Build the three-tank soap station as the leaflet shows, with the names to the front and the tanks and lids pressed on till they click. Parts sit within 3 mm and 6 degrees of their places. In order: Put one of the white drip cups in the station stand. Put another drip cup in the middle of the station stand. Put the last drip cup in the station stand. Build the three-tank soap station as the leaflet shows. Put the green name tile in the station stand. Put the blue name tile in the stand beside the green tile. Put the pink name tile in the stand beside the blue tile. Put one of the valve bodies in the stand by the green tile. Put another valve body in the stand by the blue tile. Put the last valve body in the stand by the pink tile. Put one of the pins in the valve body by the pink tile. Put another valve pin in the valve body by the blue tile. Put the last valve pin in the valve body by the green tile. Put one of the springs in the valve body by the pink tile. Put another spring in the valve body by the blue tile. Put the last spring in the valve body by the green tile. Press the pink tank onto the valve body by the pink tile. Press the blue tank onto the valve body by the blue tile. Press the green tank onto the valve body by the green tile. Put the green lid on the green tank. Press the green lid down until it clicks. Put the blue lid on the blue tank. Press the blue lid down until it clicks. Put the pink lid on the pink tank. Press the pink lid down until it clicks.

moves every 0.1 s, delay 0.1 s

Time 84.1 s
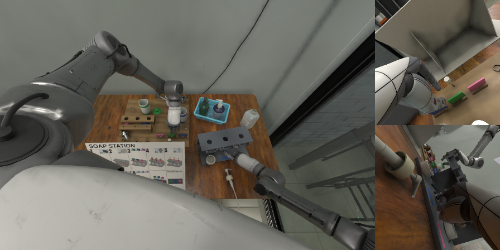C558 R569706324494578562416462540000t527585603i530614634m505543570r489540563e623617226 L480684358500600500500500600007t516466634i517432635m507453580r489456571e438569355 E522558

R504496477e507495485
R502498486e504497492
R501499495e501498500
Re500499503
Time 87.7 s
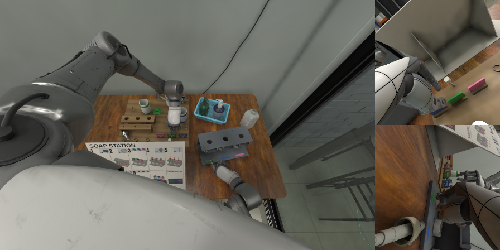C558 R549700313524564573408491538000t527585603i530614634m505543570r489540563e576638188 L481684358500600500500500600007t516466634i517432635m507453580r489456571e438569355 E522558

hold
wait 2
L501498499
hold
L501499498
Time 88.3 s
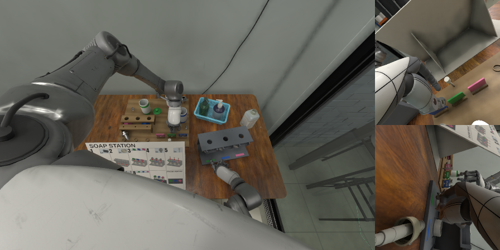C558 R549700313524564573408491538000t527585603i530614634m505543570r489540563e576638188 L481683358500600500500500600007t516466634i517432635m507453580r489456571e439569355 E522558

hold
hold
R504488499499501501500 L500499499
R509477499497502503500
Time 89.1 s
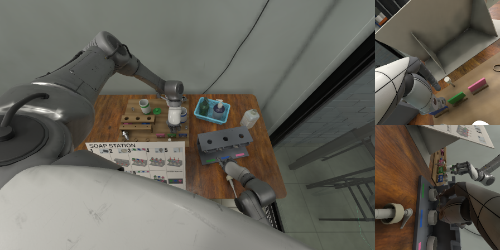C558 R558690312522574563412487545000t527585603i530614634m505543570r489540563e584636187 L481683358500600500500500600007t516466634i517432635m507453580r489456571e439569355 E522558

R534477502485507511500
R532477503486507511500
R531476505486507511500
R530476507486507510500
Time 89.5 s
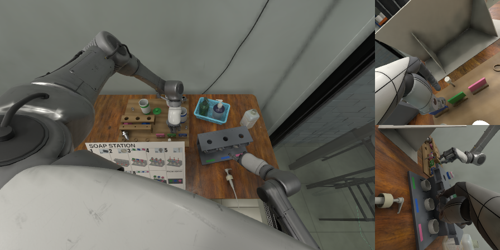C558 R571681312514589544419484557000t527585603i530614634m505543570r489540563e598632191 L481684358500600500500500600007t516466634i517432635m507453580r489456571e438569355 E522558

R530475509486507510500
R529475510486507511500
R528475511485507511500e529485529
R527475513485507511500
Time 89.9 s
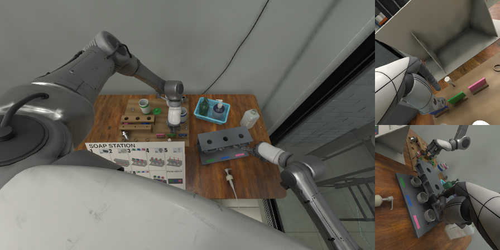C558 R583671315503597524428485568000t527585603i530614634m505543570r489540563e612625200 L481683358500600500500500600007t516466634i517432635m507453580r489456571e438569355 E522558

R526473515486507511500
R525473516486507511500
R524473518486507511500
R524473519486507510500
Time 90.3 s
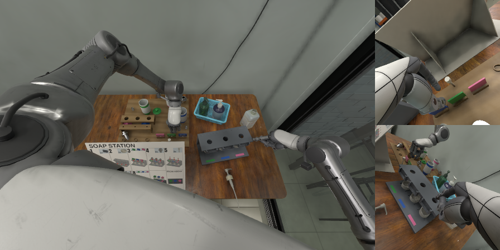C558 R594661321488599504438489578000t527585603i530614634m505543570r489540563e623618212 L481683358500600500500500600007t516466634i517432635m507453580r489456571e438569355 E522558

R523473520486507510500
R523472520486507511500
R522472520486507511500
R522473520486507511500
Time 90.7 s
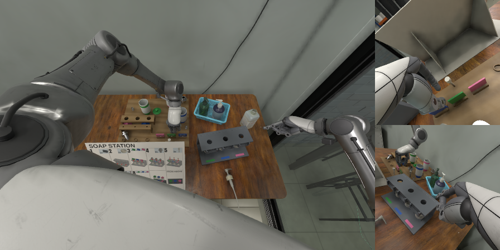C558 R603649329472595486448497585000t527585603i530614634m505543570r489540563e630610226 L481683358500600500500500600007t516466634i517432635m507453580r489456571e438568355 E522558

R522474520486507510500
R521475518487506509500
R517478515490505508500
R512484510493504506500
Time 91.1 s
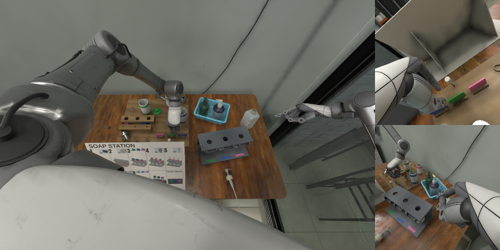C558 R612638336456585471456507589000t527585603i530614634m505543570r489540563e633601241 L481683358500600500500500600007t516466634i517432635m507453580r489456571e438568355 E522558

R505492504
R501497500499501500500
hold
hold
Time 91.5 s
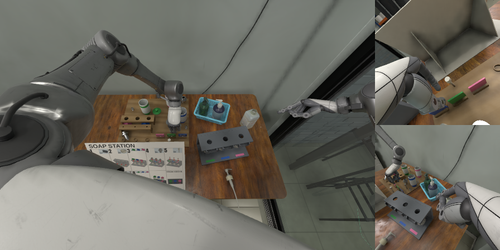C558 R614635338452582469458510590000t527585603i530614634m505543570r489540563e633598246 L481683357500600500500500600007t516466634i517432635m507453580r489456571e438568355 E522558

hold
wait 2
L499500499
hold
hold
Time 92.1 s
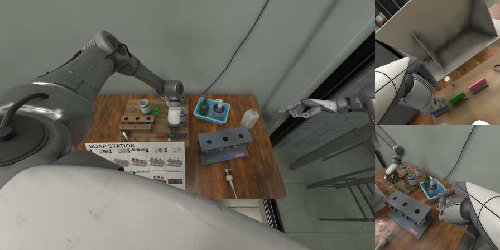C558 R614635338452582469458510590000t527585603i530614634m505543570r489540563e633598246 L480683358500600500500500600007t516466634i517432635m507453580r489456571e438568355 E522558

hold
L499511499t500498500i500502500
L499523498t501494498i501506498m500500499r500500499
L499529498t500500501i499500500m500501500r500501500
L500527499t500498500i500502500r500501500
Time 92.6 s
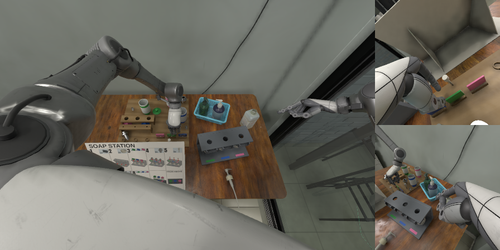C558 R614635338452582469458510590000t527585603i530614634m505543570r489540563e633598246 L480688358500600499500501600004t516464634i517435635m507453580r489456571e439573354 E522558

L500521499t501489497i502511497m500500498r500500498
L500513498t500500501i500499500m500499500r500499500
L499506498t499503501i499497501m500500501
Lt499507502i498493502
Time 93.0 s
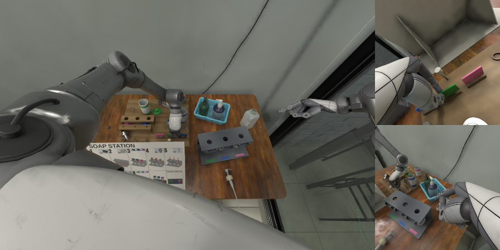C558 R614635338452582469458510590000t527585603i530614634m505543570r489540563e633598246 L481698357500600499500501600000t517459633i518441633m507453579r489457570e442582351 E522558

Lt499503500i499497501r500500501
hold
Lt500497500i500501500
Lt501495500i501504500
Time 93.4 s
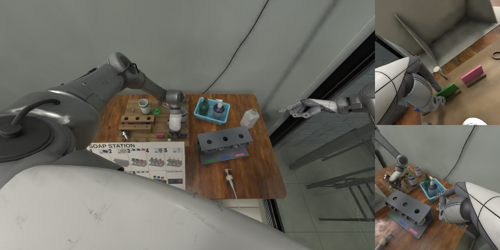C558 R614635338452582469458510590000t527585603i530614634m505543570r489540563e633598246 L480698357500600500500500600005t516465634i517435635m507453581r489456571e442582351 E522558

Lt501495500
Lt501495500i501505500
Lt501496500i500504500
Lt501496500i500504500
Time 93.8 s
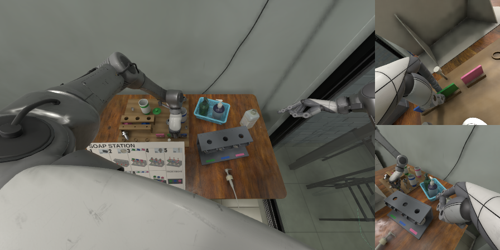C558 R614635338452582469458510590000t527585603i530614634m505543570r489540563e633598246 L480698357500600500500500600000t517459634i518439636m507453581r489456572e442582351 E522558

Lt500499500
Lt501486494i502514494m500500498r500500498
Lt503472487i505528486m500500496r500500497
Lt505461478i508536477r500500497
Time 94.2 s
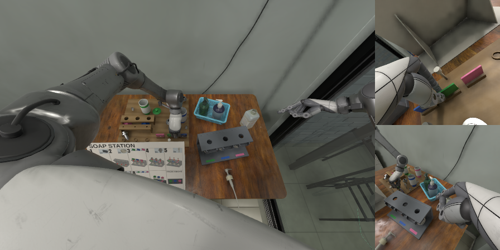C558 R614635338452582469458510590000t527585603i530614634m505543570r489540563e633598246 L480698357500600500500500600000t517457634i518442635m507453580r489456571e442582351 E522558

L500498499t505463479i508535478m500500496r500500497
L499493500t504463480m500500497r500500497
L499485500t504464480m500500497r500500497
L500476499500499499500t505464480m500500497r500500497
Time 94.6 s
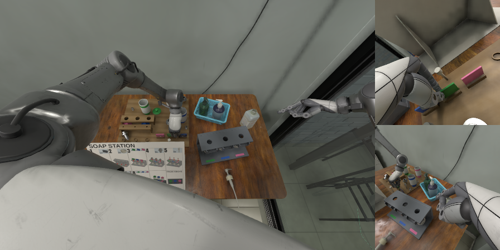C558 R614635338452582469458510590000t527585603i530614634m505543570r489540563e633598246 L480697357500600500500500600000t518456634i518442635m507453575r489456567e442581351 E522558

L503468497500498498500t505464480m500500497r500499497
L511461492500497498500t505464480m500500497r500499497
L521458486500496497500t505464480m500500497r500499497
L531462480500496496500t504464480m500500497e503473507
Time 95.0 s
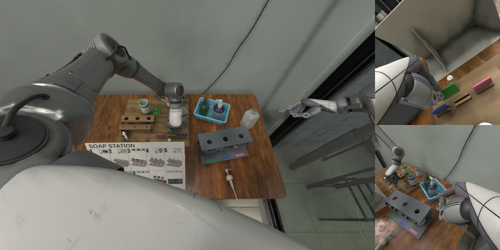C558 R614635338452582469458510590000t527585603i530614634m505543570r489540563e634598246 L484683355503600501497499600000t518456634i518442635m507453571r489455563e437570354 E522558

R500499499 L538470476500496497500t504464480m500499497r500499498
L543476473500496497500t504464480
L545480472499497497500t504464480r500498499
L544482473499497496500t504464480
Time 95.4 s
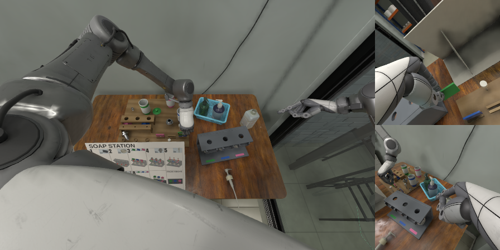C558 R614636338452582469458510590000t527585603i530614634m505543570r489540563e633598246 L500671345507600502491499600000t518456634i518442635m507452568r489454561e439560357 E522558

L544482472500497496500t504464480
L543482473500496496500t504464480i508535478
L543484473500497497500t504464480
L542490474500497497500t504464480
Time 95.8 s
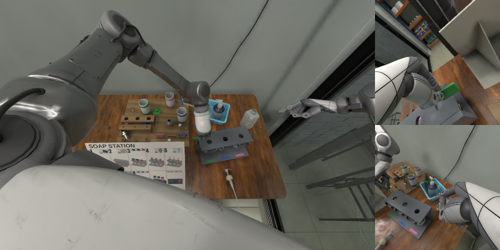C558 R614636338452582469458510590000t527585603i530614634m505543570r489540563e633598246 L520664334511599502486499599000t518456634i518443635m507452568r489453560e449557358 E522558

L539496475500496496500t504464480
L527506482500496496500t504464480
L514514489500497496500t504464480
L505512495500498497500t504464480
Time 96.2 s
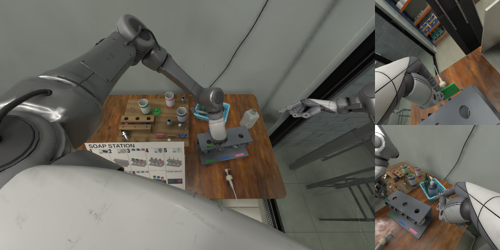C558 R614636338452582469458510590000t527585603i530614634m505543570r489540563e633598246 L534664326515599503482500598000t518456634i518443635m507452568r489453560e458559357 E522558

Lt504464480
Lt504464480
Lt504464480
Lt504464480
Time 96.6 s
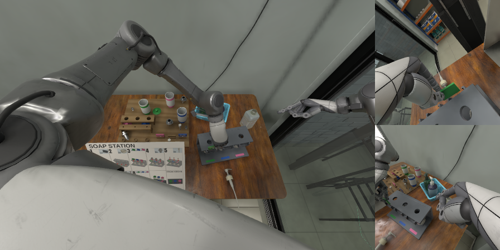C558 R614636338452582469458510590000t527585603i530614634m505543570r489540563e633598246 L535666325517599503480500598000t518456634i518443635m507452568r489453560e459563356 E522558

L498501500499500500500t504464480
L498502500497501500500t504464480
L498503500497501500500t504464480
L499503499497501500500t504464480
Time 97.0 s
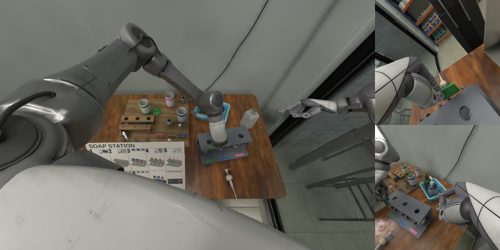C558 R614636338452582469458510590000t527585603i530614634m505543570r489540563e633598246 L535667325517599500481503598000t518456634i518443635m507452568r489453560e459564356 E522558

L499504499t504464480
L499504499t504464480
L498503501t504464480
L497501502t504464480
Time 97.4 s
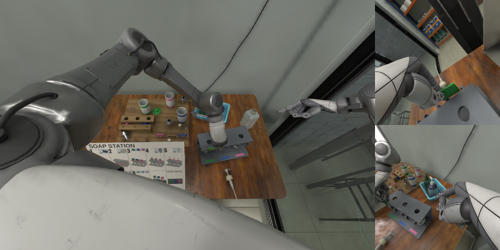C558 R614636338452582469458510590000t527585603i530614634m505543570r489540563e633598246 L535669325517599498482505598000t518456634i518443635m507452568r489453560e459567355 E522558

L496500501t504464480
L496499500t504464480
L495499499t504464480
L495499499500500501500t504464480
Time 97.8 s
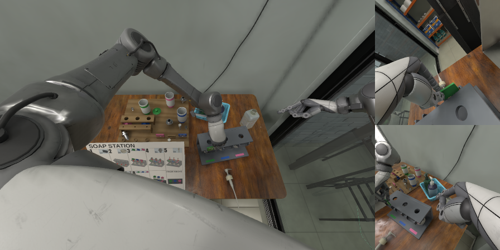C558 R614636338452582469458510590000t527585603i530614634m505543570r489540563e633598246 L534669325517599498482505598000t518456633i518442635m507452568r489453560e458567356 E522558

L497500499500500503500t504464480
L501501500499500505500t504464480i508536478
L502502500499500507500t504464480
L502502500499500507500t503464480
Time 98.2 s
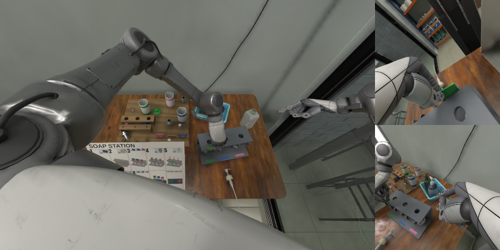C558 R614636338452582469458510590000t527585603i530614634m505543570r489540563e633598246 L534670325512599497481505598000t518456633i518442635m507452568r489453560e460567356 E522558

L502502500499500507500t503464480
L501501500499500506500t503464481
L501502500499500504500t503464481
L500503500500500503500t503464480
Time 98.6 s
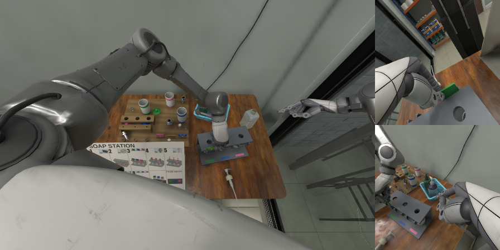C558 R614636338452582469458510590000t527585603i530614634m505543570r489540563e633598246 L535671325502600495481505598000t518456634i518442635m507452568r489453560e467567354 E522558

L500504499500500502500t503464480
L500504499t503464480
L500505499500500501500t503464481
L499504499t503464481
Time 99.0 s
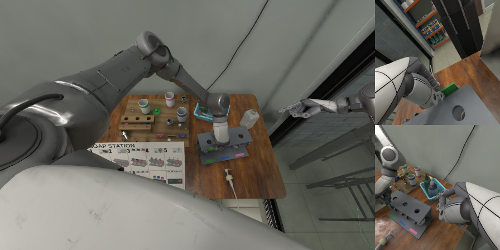C558 R614636338452582469458510590000t527585603i530614634m505543570r489540563e633598246 L535673325500600495481505598000t518456634i518442635m507452568r489453560e469568354 E522558

L499504499t503464480
L499505499t503464480
Lt503464480
Lt503464481
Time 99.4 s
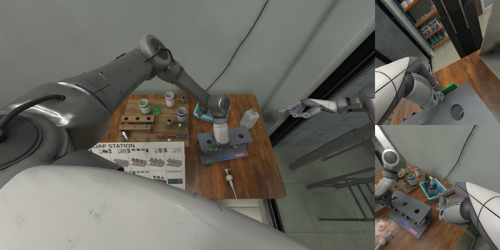C558 R614636338452582469458510590000t527585603i530614634m505543570r489540563e633598246 L535675325499600495481505598000t518456634i518443635m507452568r489453560e470570353 E522558

Lt503464481
Lt503464481
Lt503464481
Lt503464481
Lt503464481
L498499499t503464480
Lt503464480
Lt503464481
Lt503464481
Lt503464481
Lt501477490i504523489
Lt500496499i501504499
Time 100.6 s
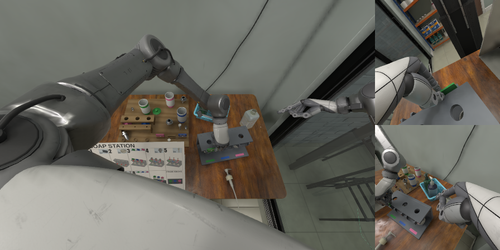C558 R614636338452582469458510590000t527585603i530614634m505543570r489540563e633598246 L535675325499600495481505598000t517456634i518443635m507452568r489453560e470570353 E522558

Lt500501500i499500500
Li499500500
Lt500500499i500500499
Lt500500499i500499499
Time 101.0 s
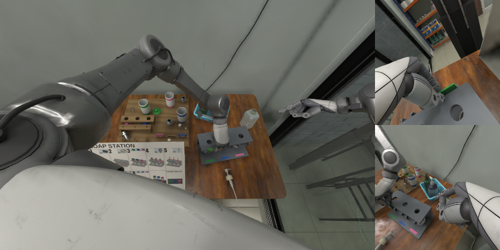C558 R614636338452582469458510590000t527585603i530614634m505543570r489540563e633598246 L535675325499600495481505598000t517459634i517441636m507452568r489453560e470570353 E522558

Lt500503499i500496499
Lt499506500i499494500m500501505r500502504
Li499494501r500501505
Li499497501m500502505r500501506
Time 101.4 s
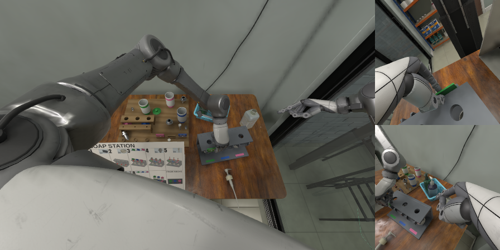C558 R614636338452582469458510590000t527585603i530614634m505543570r489540563e633598246 L535675325499600495481505598002t516463633i517436635m507453571r489454562e470570353 E522558

Lt500501501m500500506r500501506
Lr500501505
Lm500499505r500502504
hold
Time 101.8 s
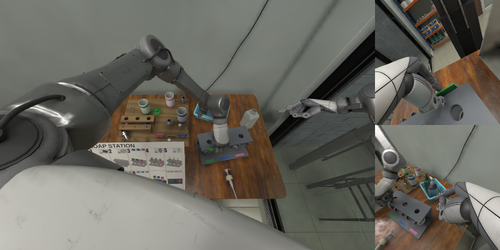C558 R614636338452582469458510590000t527585603i530614634m505543570r489540563e633598246 L535675325499600495481505598005t516465634i517434636m507453577r489455569e470570353 E522558

L498498500m500500502
Lr500500501
hold
L499498499
L499494499
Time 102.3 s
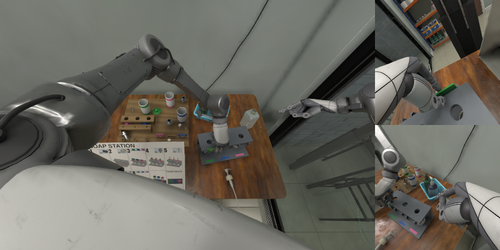C558 R614636338452582469458510590000t527585603i530614634m505543570r489540563e633598246 L535675325499600495481505598005t516465634i517434636m507453580r489456571e470570353 E522558

L499484499e501487503
L494479504500501500500
L480485514501503499500
L467494523501505499500
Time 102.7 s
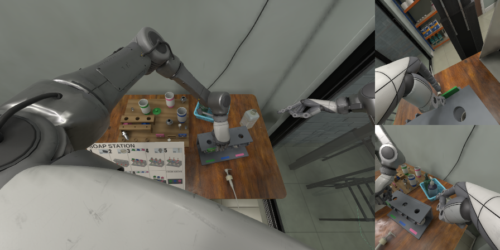C558 R614636338452582469458510590000t527585603i530614634m505543570r489540563e633598246 L534669326499600495481504598005t516465634i517434636m507453580r489456571e469565354 E522558

L460502529501505500500
L458507531501504500500
L457508532501504500500
L458508531501505500500
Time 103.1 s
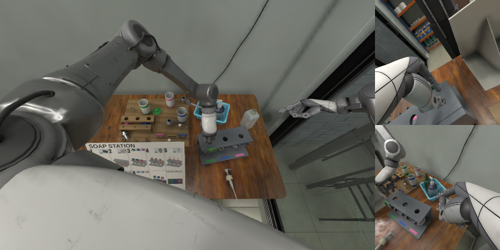C558 R614636338452582469458510590000t527585603i530614634m505543570r489540563e633598246 L520670338500600497488503599005t516465634i517434636m507453580r489456572e458563357 E522558

L459510530501504501500
L461513528501504501500
L464517525501504500500
L472521520502505500500
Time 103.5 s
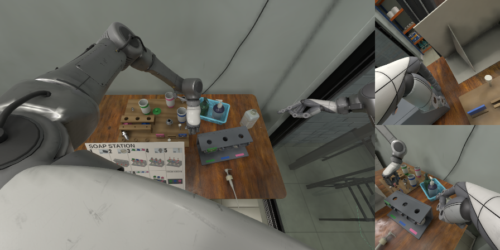C558 R614636338452582469458510590000t527585603i530614634m505543570r489540563e633598246 L502674351500600498494502600005t516465634i517434636m507453580r489456571e448565357 E522558

L482522513502504500500
L491518506502503500500
L497510501501502500500
hold
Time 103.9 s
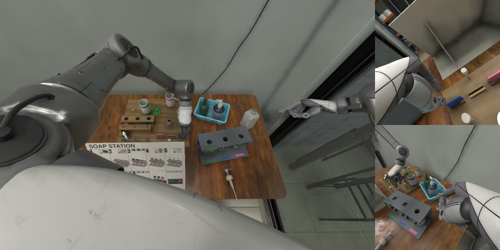C558 R614636338452582469458510590000t527585603i530614634m505543570r489540563e633598246 L494683357501600499500501600005t516465634i517434636m507453580r489456572e447571355 E522558

hold
hold
L499511499
L500523499
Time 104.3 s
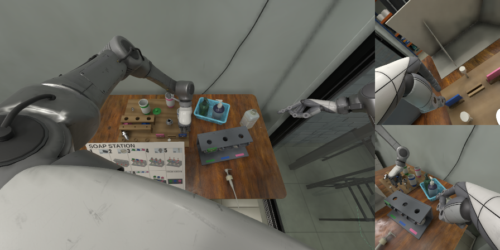C558 R614636338452582469458510590000t527585603i530614634m505543570r489540563e633598246 L494684357500600500500500600005t516465634i517434636m507453580r489456572e447572355 E522558

L500529498
L500526499501500501500
L500520498
L500514498
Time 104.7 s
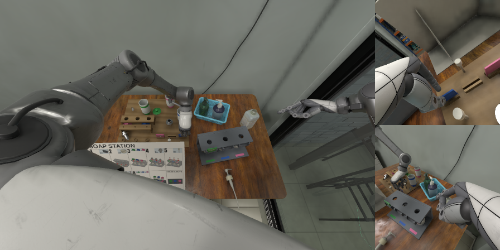C558 R614636338452582469458510590000t527585603i530614634m505543570r489540563e633598246 L494695357500600499500501600005t516465634i517434636m507453580r489456572e451582351 E522558

L499507499
hold
hold
hold
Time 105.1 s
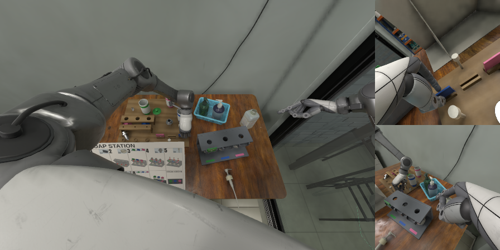C558 R614636338452582469458510590000t527585603i530614634m505543570r489540563e633598246 L494699357499600500500500600005t516465634i517434636m507453580r489456572e453586349 E522558

Lt501496500i501504500
Lt501495500i501505500
Lt501495500i501505500
Lt501495500i500505500
Lt501495500i500505500
